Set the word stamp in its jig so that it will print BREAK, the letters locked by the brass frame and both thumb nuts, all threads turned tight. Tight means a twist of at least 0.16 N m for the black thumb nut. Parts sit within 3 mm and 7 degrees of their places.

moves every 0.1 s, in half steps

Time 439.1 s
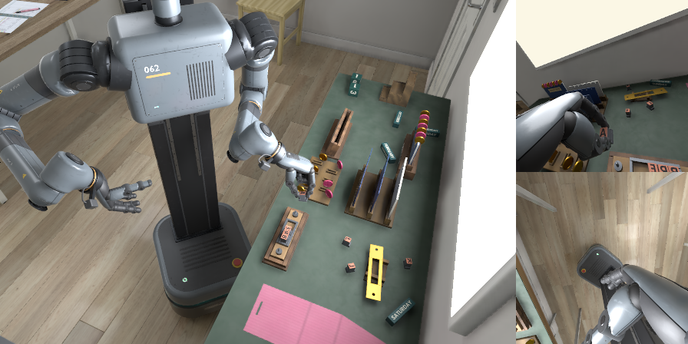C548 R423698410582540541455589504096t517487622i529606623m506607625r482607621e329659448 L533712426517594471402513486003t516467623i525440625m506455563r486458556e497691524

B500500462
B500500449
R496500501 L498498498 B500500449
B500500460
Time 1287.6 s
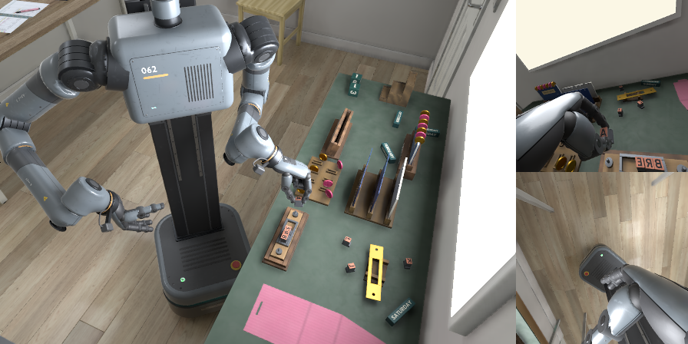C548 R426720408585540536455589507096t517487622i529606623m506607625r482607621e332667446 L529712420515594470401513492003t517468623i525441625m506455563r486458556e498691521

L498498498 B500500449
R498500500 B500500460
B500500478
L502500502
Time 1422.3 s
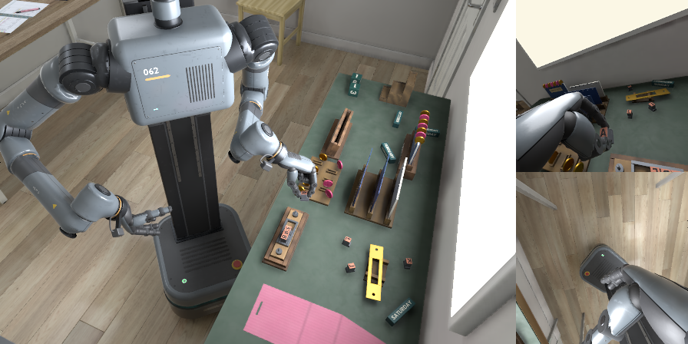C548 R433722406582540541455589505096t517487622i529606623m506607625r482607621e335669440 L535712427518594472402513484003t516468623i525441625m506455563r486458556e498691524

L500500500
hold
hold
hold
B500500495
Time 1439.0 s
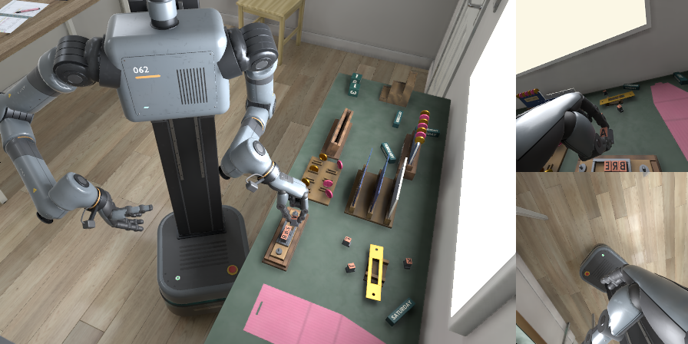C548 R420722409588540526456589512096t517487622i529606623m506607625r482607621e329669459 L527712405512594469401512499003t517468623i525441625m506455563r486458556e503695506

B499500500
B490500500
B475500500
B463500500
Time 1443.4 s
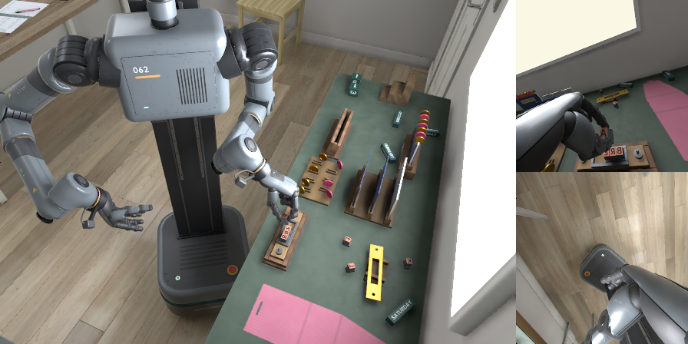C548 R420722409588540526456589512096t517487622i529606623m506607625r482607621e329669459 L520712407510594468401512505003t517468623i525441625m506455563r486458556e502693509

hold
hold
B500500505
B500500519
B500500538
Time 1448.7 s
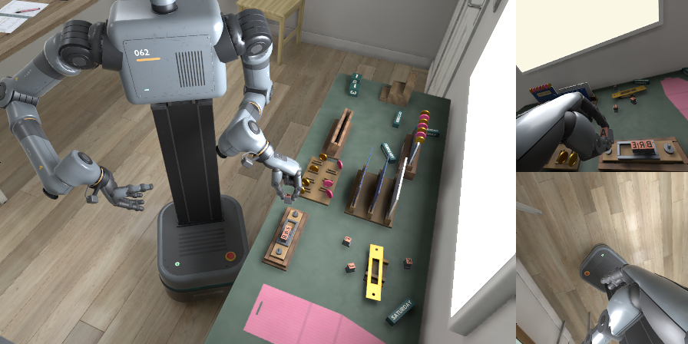C548 R416722428588540526456589512096t517487622i529606623m506607625r482607621e326669475 L523711425512594468401513499003t517468623i525441625m506455563r486458556e501694523

hold
hold
hold
hold
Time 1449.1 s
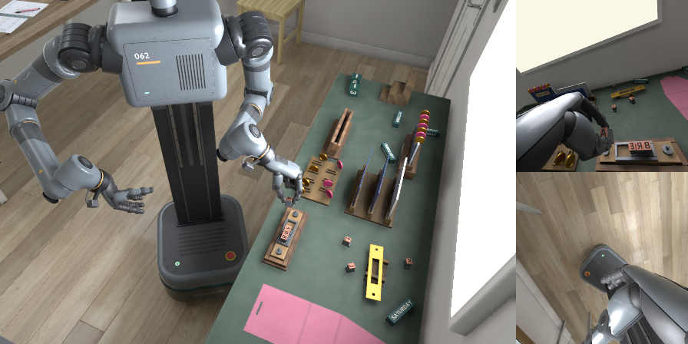C548 R417722425588540526456589512096t517487622i529606623m506607625r482607621e326669476 L524712422512594469401513499003t517468623i525441625m506455563r486458556e501694523

hold
hold
hold
L501500506502500500500
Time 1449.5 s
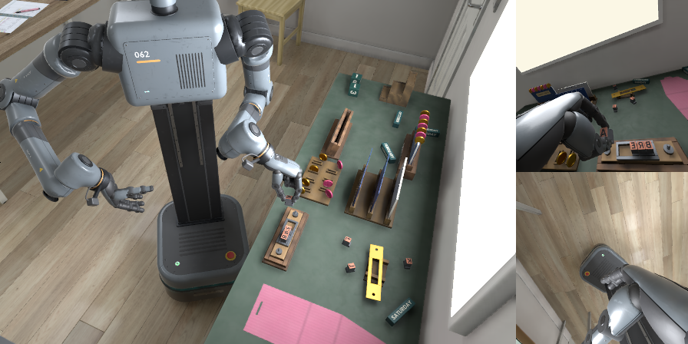C548 R417722426588540526456589512096t517487622i529606623m506607625r482607621e326669476 L524712423512594469401513499003t517468623i525441625m506455563r486458556e501694524

L501496520502498500500
L498498527
L499502523
L501504512
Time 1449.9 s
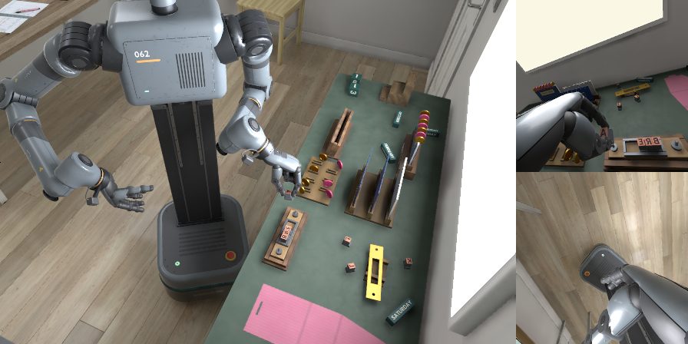C548 R417722426588540526456589512096t517487622i529606623m506607625r482607621e326669476 L524712428513594469401513498003t517468623i525441625m506455563r486458556e501692528

hold
L500500500
hold
hold
hold
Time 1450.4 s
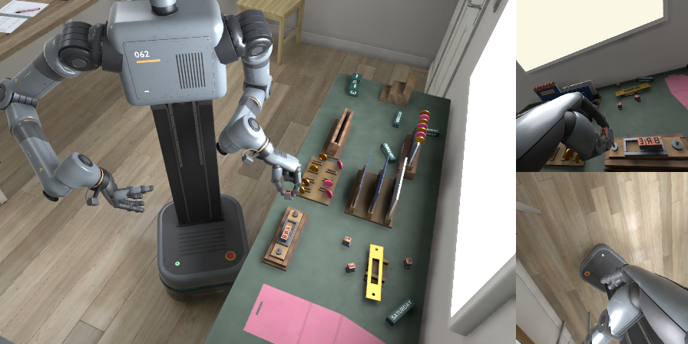C548 R417722426588540526456589512096t517487622i529606623m506607625r482607621e326669476 L524712428513594470401513498003t517468623i525441625m506455563r486458556e500692529

B504500500
B517500500
B532500500
B539500500
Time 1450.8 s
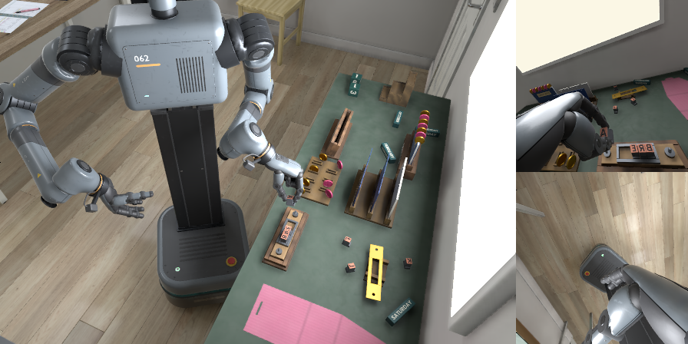C548 R418722418588540526456589512096t517487622i529606623m506607625r482607621e327669469 L525711420513594469401513498003t517468623i525441625m506455563r486458556e502692522

B536500500
B524500500
hold
hold
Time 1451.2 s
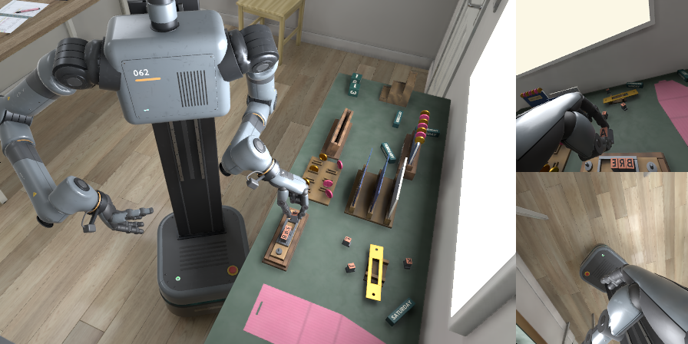C548 R420722408588540526456589512096t517487622i529606623m506607625r482607621e329669458 L527712410513595470401513498003t517468623i525441625m506455563r486458556e504692511

hold
hold
hold
hold
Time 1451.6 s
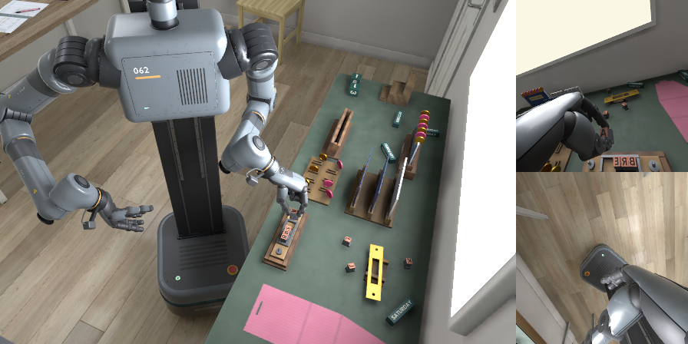C548 R420722408588540526456589512096t517487622i529606623m506607625r482607621e329669459 L527712410513594470401513498003t517468623i525441625m506455563r486458556e504692511

hold
hold
L488498494500504500500
L476498485500508500500
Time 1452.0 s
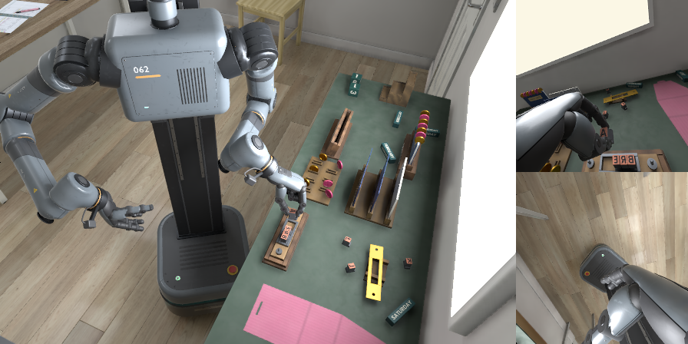C548 R420722409588540526456589512096t517487622i529606623m506607625r482607621e329669458 L525711410512594469401513500003t517468623i525441625m506455563r486458556e504692511

L471498482500510500500
L472500484498510500500
L482502492498506500500
hold
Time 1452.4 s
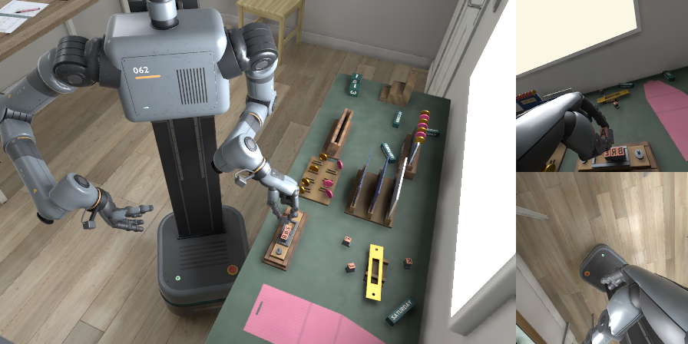C548 R420722409588540526456589512096t517487622i529606623m506607625r482607621e329669458 L520712407511594468401513505003t517468623i525441625m506455563r486458556e503693509

L500500498500502500500
hold
Lt503484495 B500500501
B500500511
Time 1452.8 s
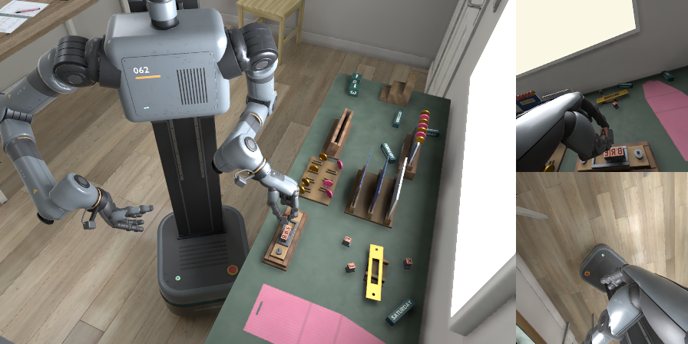C548 R420722409588540526456589512096t517487622i529606623m506607625r482607621e329669458 L520712407510594468401513506003t516468623i525441625m506455563r486458556e504693509

B500500529
R502500500 L502500502 B500500546
B500500552
B500500547
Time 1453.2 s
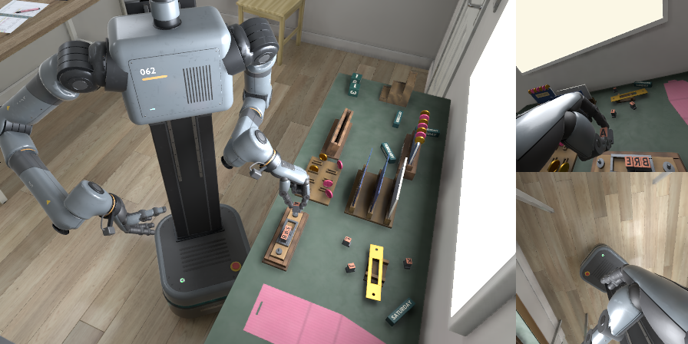C548 R431722407584540538455589506096t517487622i529606623m506607625r482607621e333669445 L530712419514594470401513493003t516468623i525441625m506455563r486458556e500693517

L500500502 B500500532
hold
L498498498
hold
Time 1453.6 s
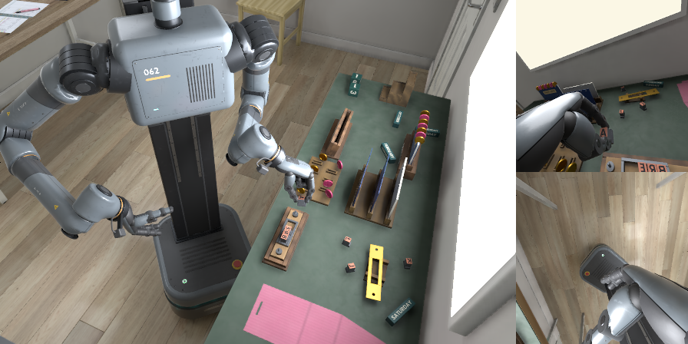C548 R433722406582540541455589504096t517487622i529606623m506607625r482607621e336669439 L532711422516594470401513489003t516468623i525441625m506455563r486458556e498693520

hold
hold
hold
hold
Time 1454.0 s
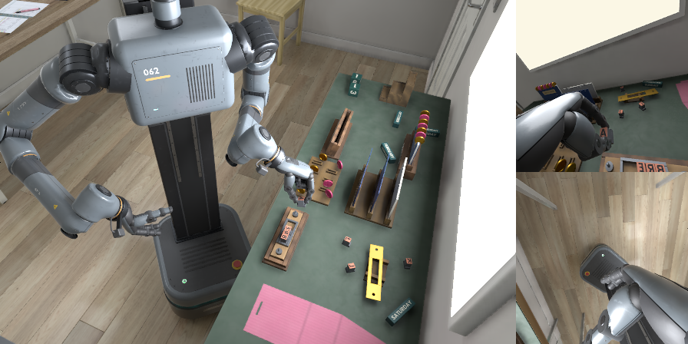C548 R433722406582540541455589505096t517487622i529606623m506607625r482607621e335669440 L532712422516594470401513489003t516468623i525441625m506455563r486458556e498693520

L504498509500498500500
L509496521502494502500
L510500524502492500500
L510504524500494498500
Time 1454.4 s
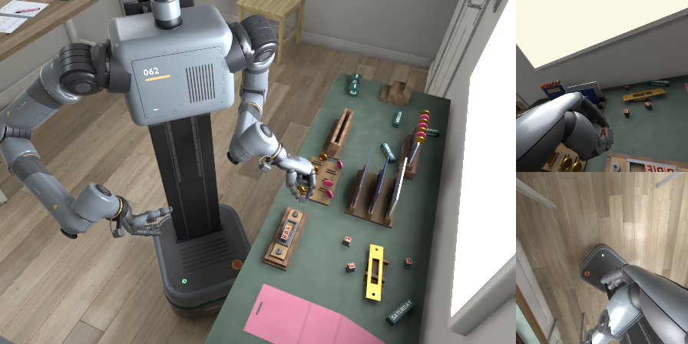C548 R433722406582540541455589505096t517487622i529606623m506607625r482607621e335669440 L534712426517594472402513485003t516468623i525441625m506455563r486458556e497692522

L506502515
hold
L500500500
hold
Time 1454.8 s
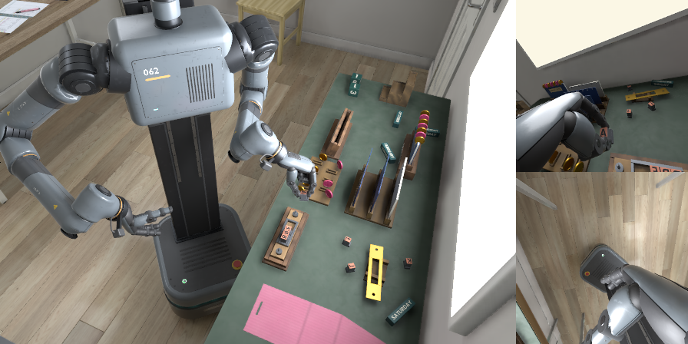C548 R433722406582540541455589505096t517487622i529606623m506607625r482607621e335669440 L534712427517594471402513485003t516468623i525441625m506455563r486458556e497691524

B500500498
B500500488
B500500471
R498500500 B500500455
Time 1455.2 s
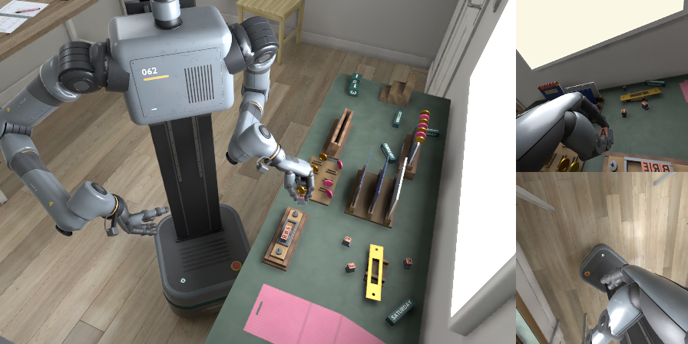C548 R429722407584540536455589507096t517487622i529606623m506607625r482607621e334669443 L531712422516594471401513490003t516468623i525441625m506455563r486458556e499691522

L498500498 B500500448
B500500453
B500500468
hold
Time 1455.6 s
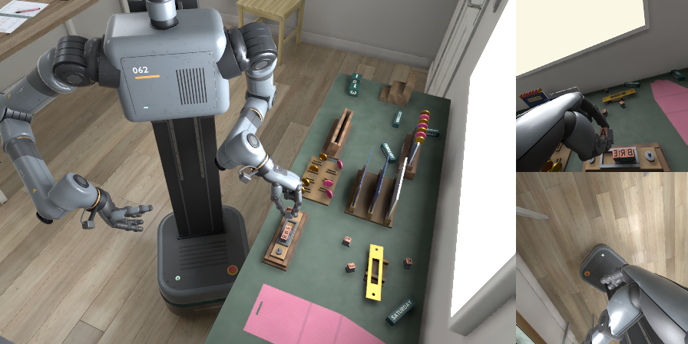C548 R419722409588540525456589513096t517487622i529606623m506607625r482607621e329669459 L523712411512594469401513502003t516468623i525441625m506455563r486458556e503691513

R504500499 L504500501
hold
hold
hold
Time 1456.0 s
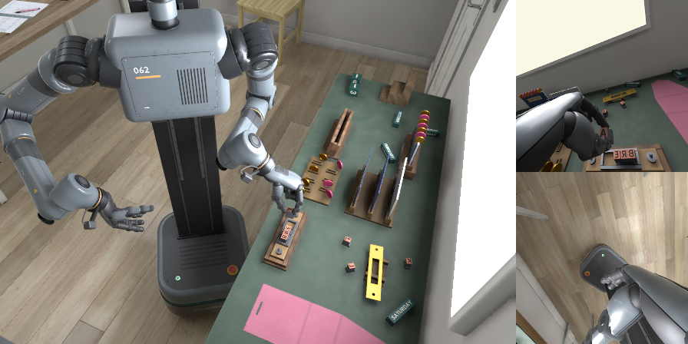C548 R420722409588540526456589512096t517487622i529606623m506607625r482607621e329669458 L524712412512594469401513502003t516468623i525441625m506455563r486458556e503691514

hold
hold
L502500498
L506498488
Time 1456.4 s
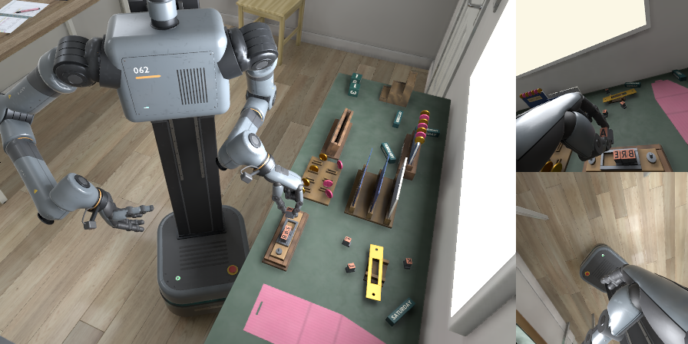C548 R420722409588540526456589512096t517487622i529606623m506607625r482607621e329669458 L524712412512594469401513502003t516468623i525441625m506455563r486458556e503691514

L511496477500498502500
L514500472500496502500
L514504472500496500500
L509502484
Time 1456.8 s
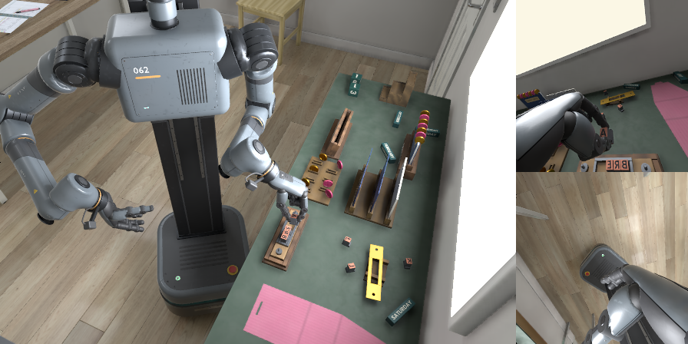C548 R420722409588540526456589512096t517487622i529606623m506607625r482607621e329669458 L527712406512594469401513499003t516468623i525441625m506455563r486458556e503694507

hold
hold
hold
hold
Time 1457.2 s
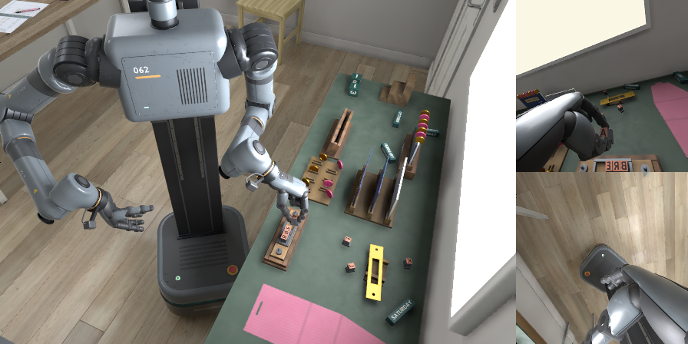C548 R420722409588540526456589512096t517487622i529606623m506607625r482607621e329669458 L527712406512594469401513499003t516468623i525441625m506455563r486458556e503694506

B495500500
Lt505484495 B483500500
B469500500
B461500500
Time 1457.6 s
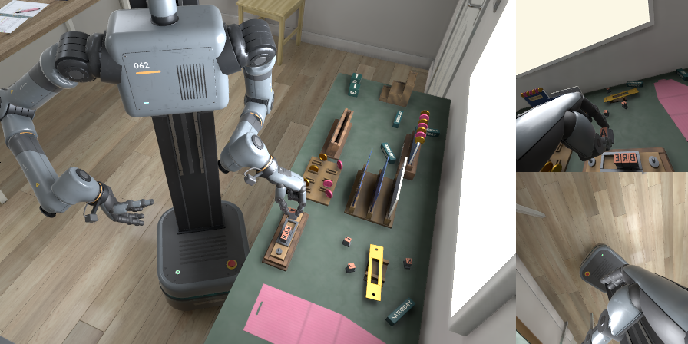C548 R419723417588540526456589513096t517487622i529606623m506607625r482607621e328669465 L525712414512595470401513499003t517468623i525441625m506455563r486458556e502695513

B464500500
B477500500
L502504491500500500500
hold
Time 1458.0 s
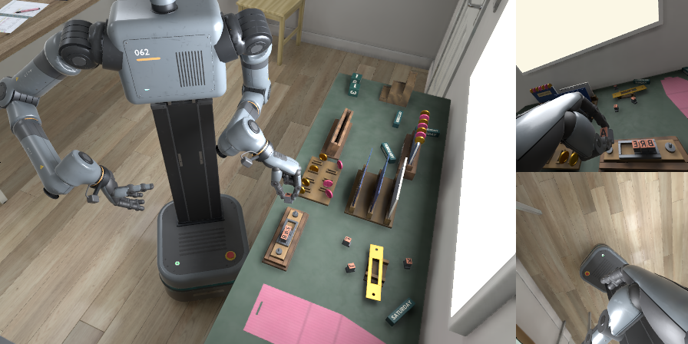C548 R417722427588540526456589512096t517487622i529606623m506607625r482607621e326669476 L523711424513594468401513499003t517468623i525441625m506455563r486458556e500694524

hold
hold
hold
L499498504
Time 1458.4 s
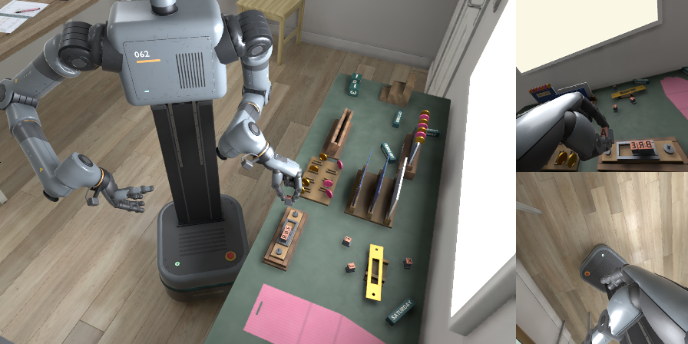C548 R417722426588540526456589512096t517487622i529606623m506607625r482607621e326669475 L524711423513594469401513499003t517468623i525441625m506455563r486458556e500694524

hold
hold
hold
hold
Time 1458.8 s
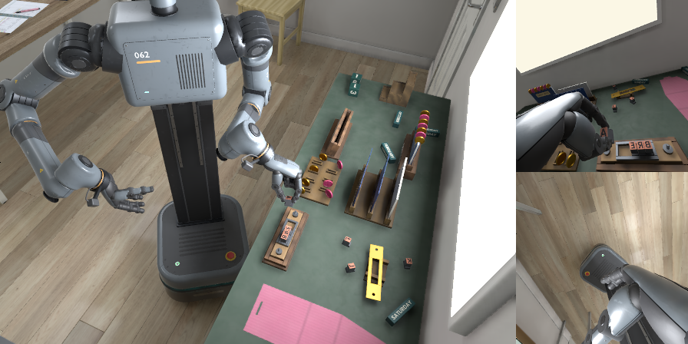C548 R417722426588540526456589512096t517487622i529606623m506607625r482607621e326669475 L524712423513594469401513499003t517468623i525441625m506455563r486458556e500694524

L499496513
L501496520502498500500
L501500524
L500502525500498498500
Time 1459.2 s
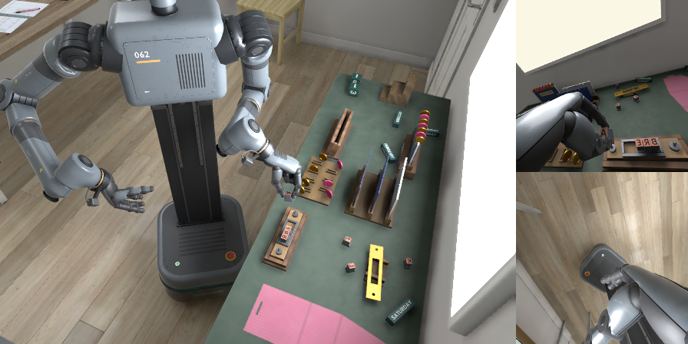C548 R417722426588540526456589512096t517487622i529606623m506607625r482607621e326669475 L523711427513594470401513498003t517468623i525441625m506455563r486458556e499693527

L500500516
hold
hold
hold
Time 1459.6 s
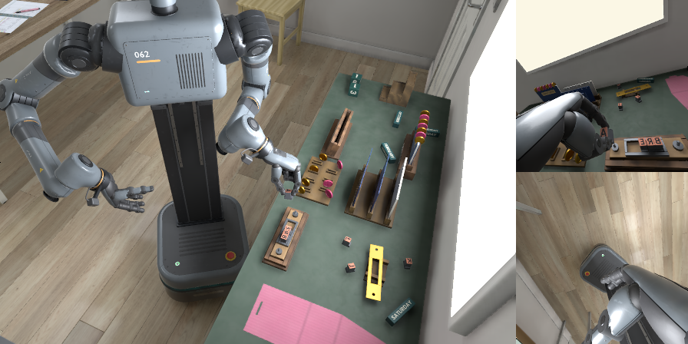C548 R417722426588540526456589512096t517487622i529606623m506607625r482607621e326669475 L523711429514594469401514498003t517468623i525441625m506455563r486458556e499692529

hold
B501500500
B510500500
B525500500
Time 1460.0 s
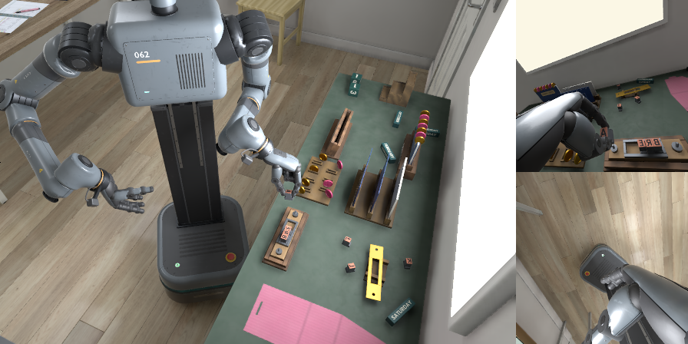C548 R417722424588540526456589512096t517487622i529606623m506607625r482607621e327669474 L524711427514594469401514498003t517468623i525441625m506455563r486458556e499692528

B536500500
B539500500
B531500500
B515500500
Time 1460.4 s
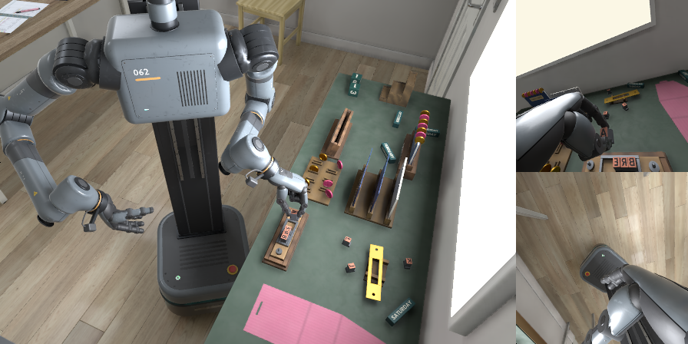C548 R421723407588540526456589513096t517487622i529606623m506607625r482607621e329669459 L527712409514594470401514498003t517468623i525441625m506455563r486458556e502692513

hold
hold
hold
hold
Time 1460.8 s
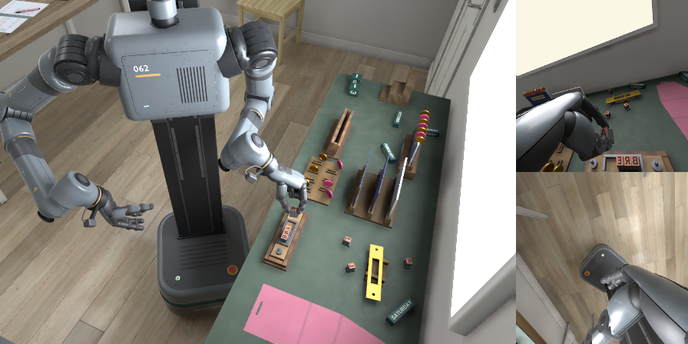C548 R420722409588540526456589512096t517487622i529606623m506607625r482607621e329669458 L526711412514594469401514498003t517468623i525441625m506455563r486458556e502692512

hold
Lt503484495
hold
hold
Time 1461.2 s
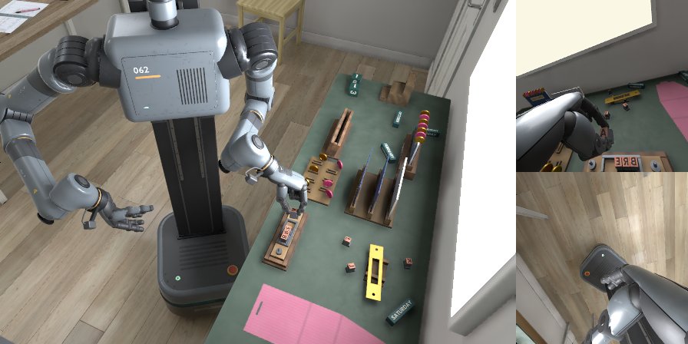C548 R420722409588540526456589512096t517487622i529606623m506607625r482607621e329669458 L527711412514594469401514498003t516468623i525441625m506455563r486458556e502692512

hold
L503500487502500502500
L507498476
L508500472e515514468
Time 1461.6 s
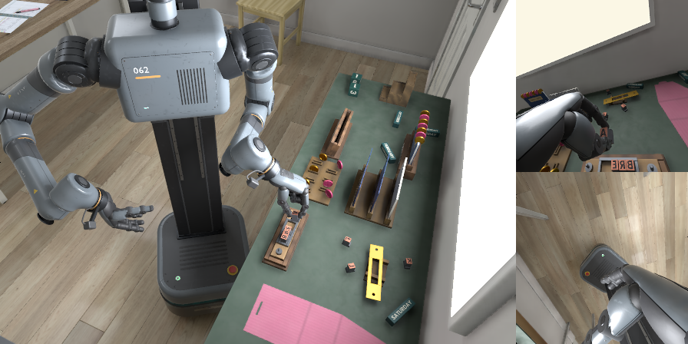C548 R420722409588540526456589512096t517487622i529606623m506607625r482607621e329669458 L528711408513595470401513498003t516468623i525441625m506455563r486458556e502693509

L506502474498498500500e520510473
L505502485e509506486
L501500496498500500500e502502498
hold
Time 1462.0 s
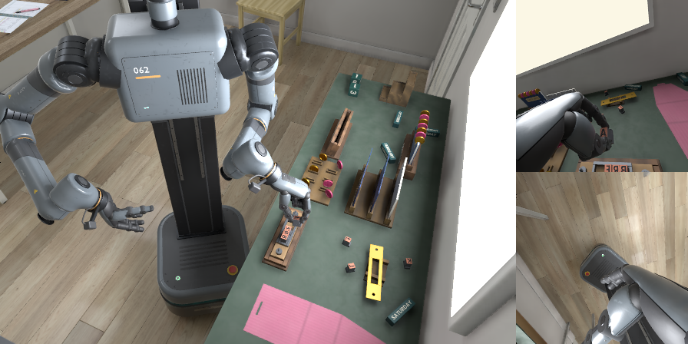C548 R420722409588540526456589512096t517487622i529606623m506607625r482607621e329669458 L528712405513594469401513497003t516468623i525441625m506455563r486458556e505695505

hold
B499500500
B490500500
B476500500
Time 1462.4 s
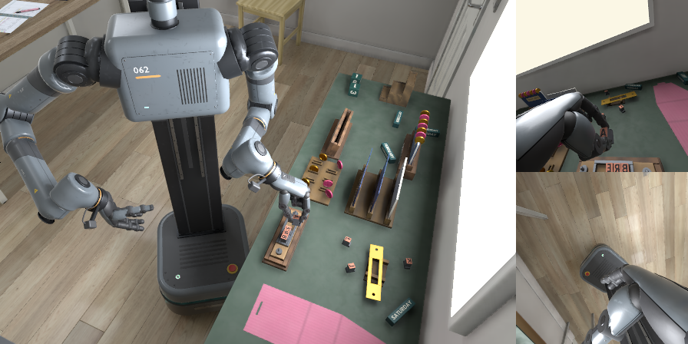C548 R420723411588540526456589513096t517487622i529606623m506607625r482607621e329669460 L528712407513594470401513497003t516468623i525441625m506455563r486458556e504695507

B464500500
B461500500
B468500500
B484500500
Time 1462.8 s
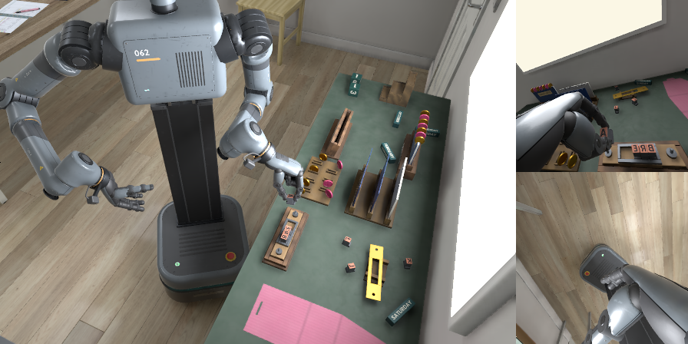C548 R417722428588540526456589512096t517487622i529606623m506607625r482607621e326669475 L525711425513594468401513497003t516468623i525441625m506455563r486458556e502695522

hold
hold
hold
hold
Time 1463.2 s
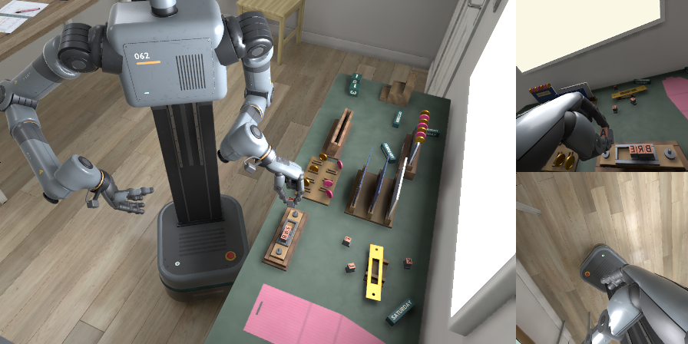C548 R417722425588540526456589512096t517487622i529606623m506607625r482607621e326669475 L525712422513594469401513497003t516468623i525441625m506455563r486458556e501695523

hold
hold
hold
L499500506502500500500
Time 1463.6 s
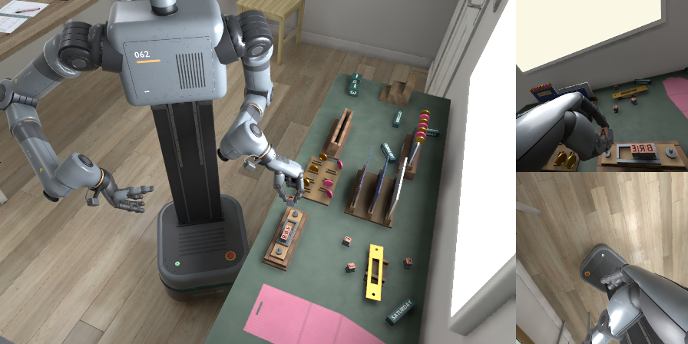C548 R417722426588540526456589512096t517487622i529606623m506607625r482607621e326669476 L525712423513594469401513497003t516468623i525441625m506455563r486458556e501695523

L497496521
L496498528
L498502525500498500500
L499504513
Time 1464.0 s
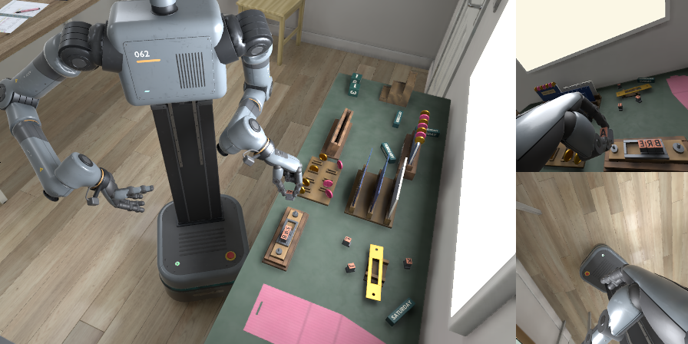C548 R417722426588540526456589512096t517487622i529606623m506607625r482607621e326669476 L524712428513594470401513497003t516468623i525441625m506455563r486458556e501693528

L498502502
hold
hold
B501500500
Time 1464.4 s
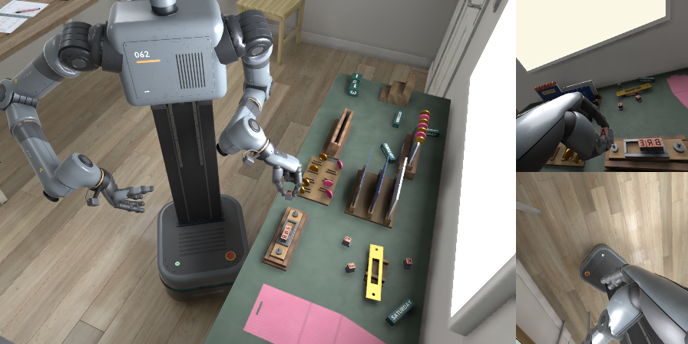C548 R417722426588540526456589512096t517487622i529606623m506607625r482607621e326669476 L524712428513594470401513496003t516468623i525441625m506455563r486458556e501692528

B510500500
B524500500
B536500500
B539500500
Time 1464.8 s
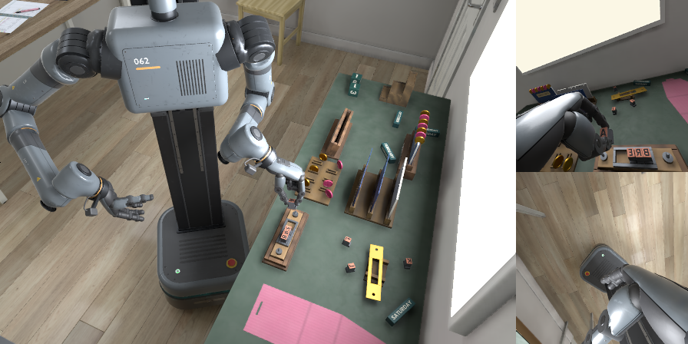C548 R419722415588540526456589512096t517487622i529606623m506607625r482607621e328669467 L526712417513594469401513496003t516468623i525441625m506455563r486458556e502692519

L503504493502500500500 B531500500
B515500500
hold
L497492515
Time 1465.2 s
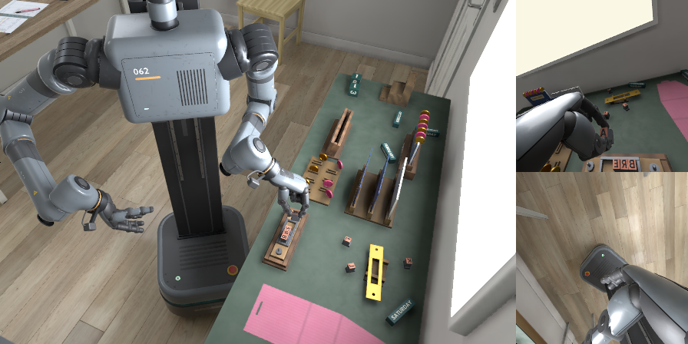C548 R420722409588540526456589512096t517487622i529606623m506607625r482607621e329669458 L527712411514594470401513496003t516468623i525441625m506455563r486458556e504692510

hold
hold
hold
hold
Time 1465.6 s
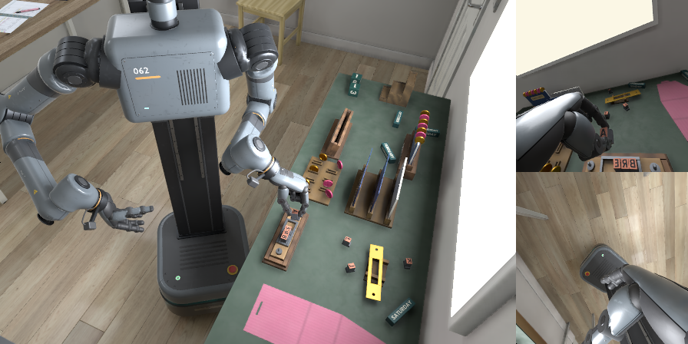C548 R420722408588540526456589512096t517487622i529606623m506607625r482607621e329669459 L527712410514594470401513497003t516468623i525441625m506455563r486458556e504692511

hold
L487496497500504500500
L474496485500510502500
L469500480498512500500
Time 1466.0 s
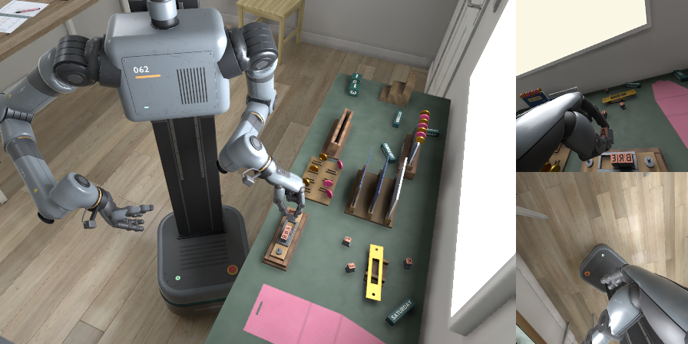C548 R420722409588540526456589512096t517487622i529606623m506607625r482607621e329669459 L524711409512594469401513501003t516468623i525441625m506455563r486458556e504693510

L471502482498510500500
L484502491498506500500
L494500499
hold
